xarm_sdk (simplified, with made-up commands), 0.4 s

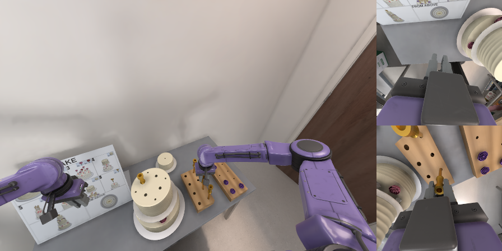R 457 -173 173, 0 0 -100, -10 -100 0, 23. L 403 339 298, 0 0 -100, 0 -100 0, 14. Base. Camera 134 -18 830, 76 -16 -63, -21 -98 0
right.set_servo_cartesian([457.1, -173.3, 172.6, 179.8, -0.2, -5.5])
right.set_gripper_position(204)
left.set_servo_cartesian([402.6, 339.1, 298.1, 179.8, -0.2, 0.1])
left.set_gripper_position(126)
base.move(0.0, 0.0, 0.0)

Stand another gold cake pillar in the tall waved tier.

right.set_servo_cartesian([457.0, -173.2, 224.3, 179.9, -0.2, -5.5])
right.set_gripper_position(0)
left.set_servo_cartesian([402.2, 339.4, 298.1, 179.8, -0.2, 0.1])
